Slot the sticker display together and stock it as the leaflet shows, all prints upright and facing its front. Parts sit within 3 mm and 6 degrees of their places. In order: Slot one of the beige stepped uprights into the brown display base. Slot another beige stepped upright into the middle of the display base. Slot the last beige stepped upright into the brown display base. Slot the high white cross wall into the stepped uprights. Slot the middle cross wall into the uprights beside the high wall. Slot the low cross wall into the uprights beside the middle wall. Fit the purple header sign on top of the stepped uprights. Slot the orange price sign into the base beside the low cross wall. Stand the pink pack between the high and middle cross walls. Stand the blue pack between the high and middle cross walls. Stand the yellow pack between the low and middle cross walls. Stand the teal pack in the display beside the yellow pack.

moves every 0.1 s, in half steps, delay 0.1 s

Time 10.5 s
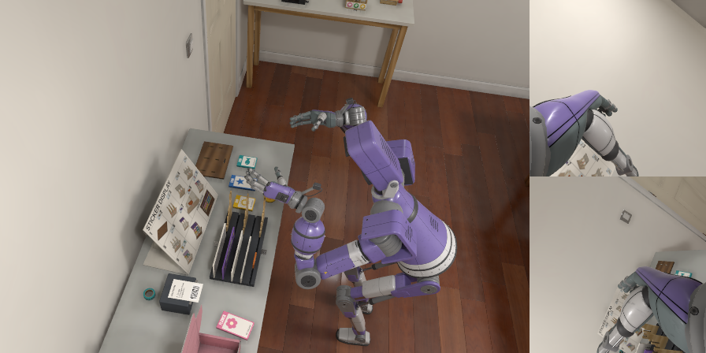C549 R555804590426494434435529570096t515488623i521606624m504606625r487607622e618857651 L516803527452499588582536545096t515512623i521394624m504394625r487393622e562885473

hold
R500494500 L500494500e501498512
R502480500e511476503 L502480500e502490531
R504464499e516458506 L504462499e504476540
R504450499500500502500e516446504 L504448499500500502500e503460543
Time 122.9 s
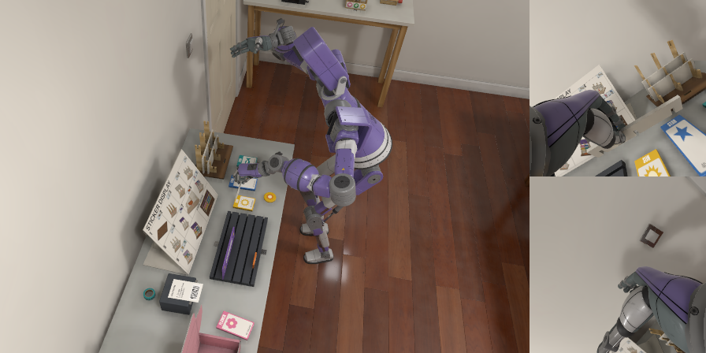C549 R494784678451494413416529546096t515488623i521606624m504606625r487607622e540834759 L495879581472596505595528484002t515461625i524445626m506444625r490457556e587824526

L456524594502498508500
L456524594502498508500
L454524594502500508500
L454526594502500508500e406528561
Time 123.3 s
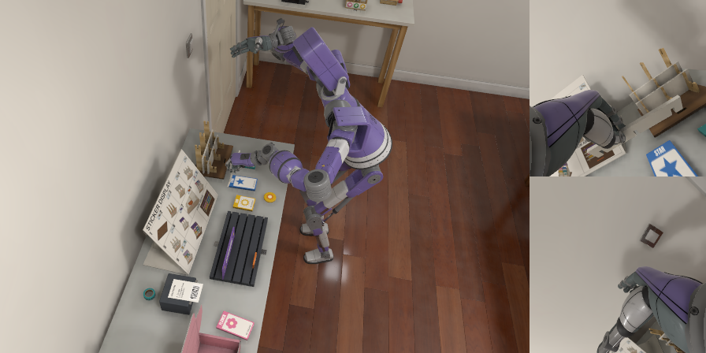C549 R494783678451494413416529546096t515488623i521606624m504606625r487607622e540834759 L485884600467594505593533485002t515461625i523445626m506444625r490457556e565827533

L455526592502500508500e414526567
L457524591502500510500e422532574
L457524591502500510500e430532573
L464520577e445530568
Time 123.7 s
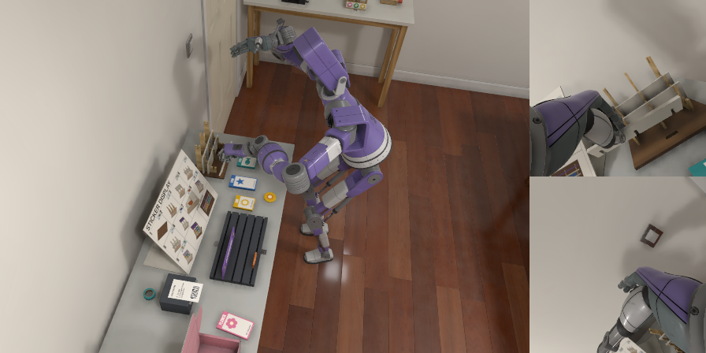C549 R494783678451494413416529546096t515488623i521606624m504606625r487607622e540834759 L475889620462592506591538486002t515461625i523445626m506444625r490457556e547833546

L472516561499500504500e460526555
L484508533501500504500e479514532
L495504512
hold
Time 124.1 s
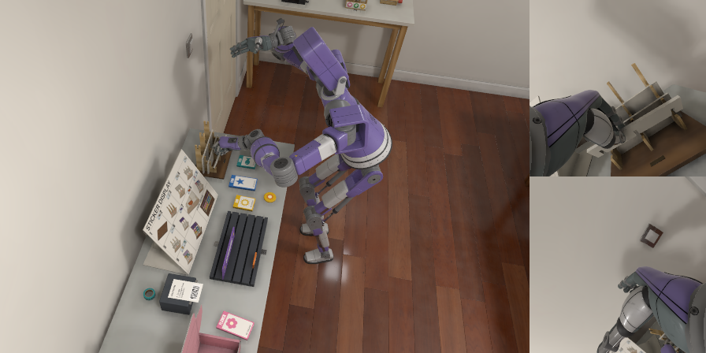C549 R494784678451494413416529546096t515488623i521606624m504606625r487607622e540834759 L469892632459591507590542486002t515461625i523445626m506444625r490457556e538838557

L500500500
hold
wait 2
L490510501502498501500
L480522503507496502500
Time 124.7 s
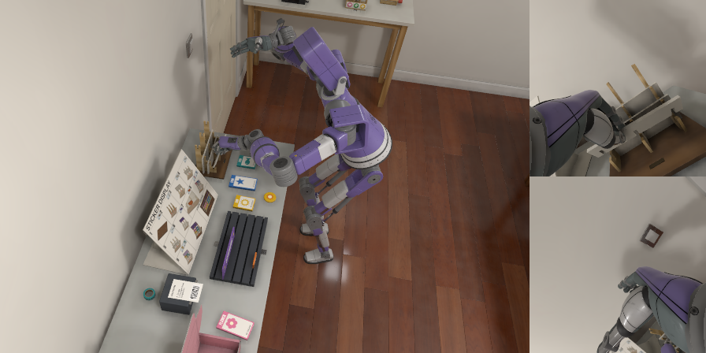C549 R494783678451494413416529545096t515488623i521606624m504606625r487607622e540834759 L469892633459591507590542486002t515461625i523445626m506444625r490457556e538838557

L484530502
L494530501502500501500
L500520500
Lm499505497
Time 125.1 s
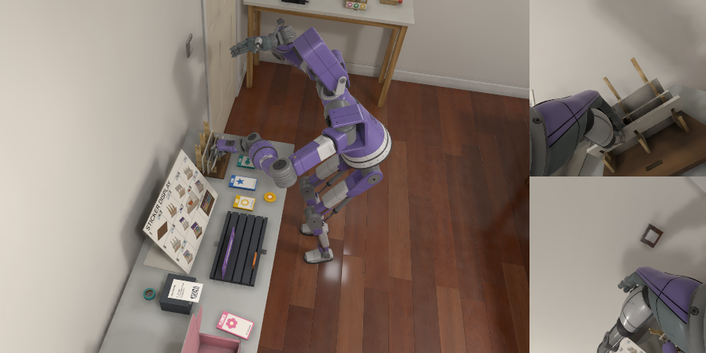C549 R494784678451494413416529546096t515488623i521606624m504606625r487607622e540834759 L466897633457590509589543489002t515461625i523445626m506444625r490457556e538843559

L500502500
L500502500
hold
hold
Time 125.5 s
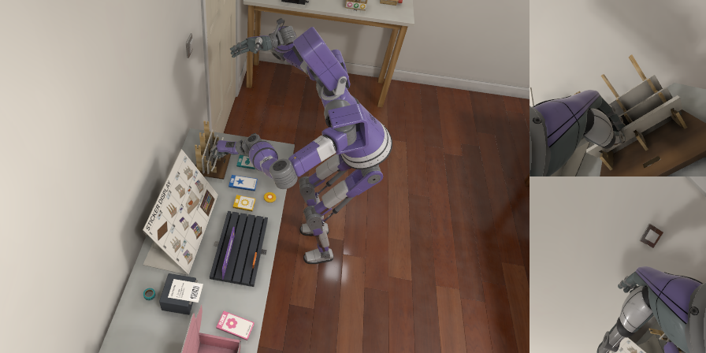C549 R494783678451494413416529546096t515488623i521606624m504606625r487607622e540834759 L466899633457590510589544489002t514461625i523445626m505444625r490457556e538844559

L500510500
L500518498502500500500
L500516500
L500506498
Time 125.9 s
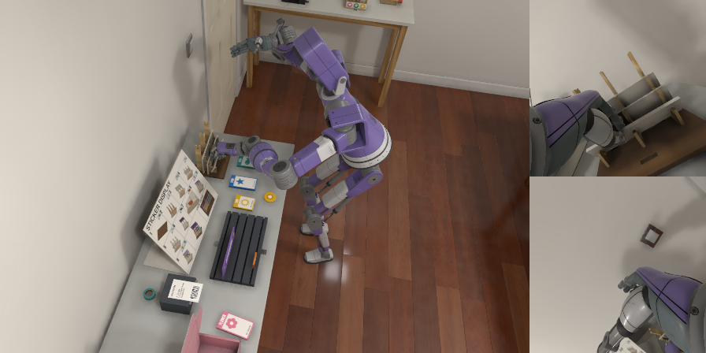C549 R494783678451494413416529545096t515488623i521606624m504606625r487607622e540834759 L466901633457590510589544489001t514461625i523445626m505444625r490457556e538845559

hold
hold
hold
L500502500t501494499i500504499m500503499
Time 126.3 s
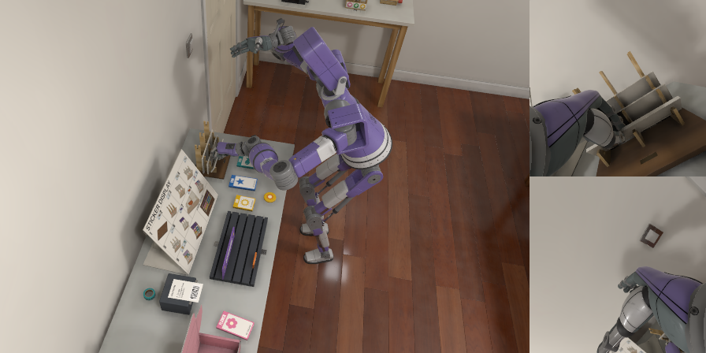C549 R494783678451494413416529545096t515488623i521606624m504606625r487607622e540834759 L466901633457590510589544489001t514461625i523445626m505444625r490457556e538846559

Lt500501500i500501500m500501500
Li500499500m500499500
Lt500501500i499498500m500498500
Lt500501500i499497500m500497500
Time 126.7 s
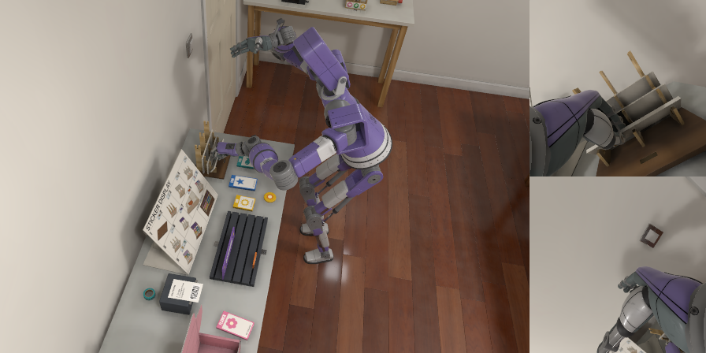C549 R494783678451494413416529545096t515488623i521606624m504606625r487607622e540834759 L466901633457590510589544489004t514463625i524444626m505444625r490457556e538846559

Lt500502500i500497500m500496500
Lt500504499i500495499m500493500r500501504
L498496500t501504499i500497499m500492500r500503506
L498476500m501492501r500502508e495478497
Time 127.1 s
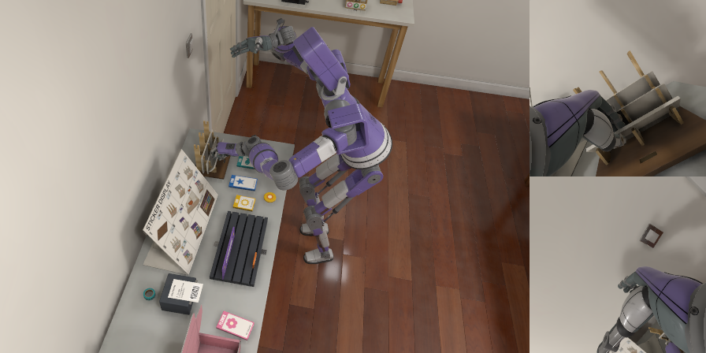C549 R494783678451494413416529545096t515488623i521606624m504606625r487607622e540834759 L466901633457590510589544489011t514466625i523440626m505440624r490458558e538846559

L498454500t501501500
L500446500m501496501r500500504
L500452500m500500501
L500470500m500504500
